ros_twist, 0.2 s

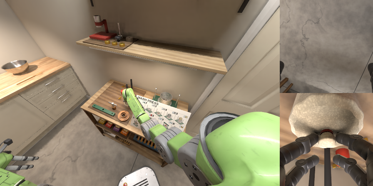R 723 -142 949, 51 -9 -86, 18 98 0, 22, tips 19 -18 147, 18 21 147, -18 17 147, -18 -19 146. L 421 540 1076, 27 6 -96, -49 -85 -19, 126, tips 18 74 147, 18 -74 147, -18 -74 147, -18 74 147. Base. Head -21 46. Camera 109 -27 1679, 65 -25 -72, -36 -93 0

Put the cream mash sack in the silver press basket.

right_twist: {linear: {x: 0.000, y: 0.000, z: 0.000}, angular: {x: 0.00, y: 0.00, z: 0.00}}
right_gripper: {position: 0.019}
right_thumb: {thumb_x: 0.000, thumb_y: -0.020, thumb_z: 0.002}
right_index: {index_x: 0.000, index_y: 0.000, index_z: 0.001}
right_middle: {middle_x: 0.000, middle_y: -0.014, middle_z: 0.000}
right_ring: {ring_x: 0.000, ring_y: 0.011, ring_z: 0.000}
left_twist: {linear: {x: 0.000, y: 0.000, z: 0.000}, angular: {x: 0.00, y: 0.00, z: 0.00}}
left_gripper: {position: 0.126}
left_thumb: {thumb_x: 0.000, thumb_y: 0.000, thumb_z: 0.000}
left_index: {index_x: 0.000, index_y: 0.000, index_z: 0.000}
left_middle: {middle_x: 0.000, middle_y: 0.000, middle_z: 0.000}
left_ring: {ring_x: 0.000, ring_y: 0.000, ring_z: 0.000}
cmd_vel: {linear: {x: 0.000, y: 0.000}, angular: {z: 0.00}}
head: {pan: 0.00, tilt: 0.00}
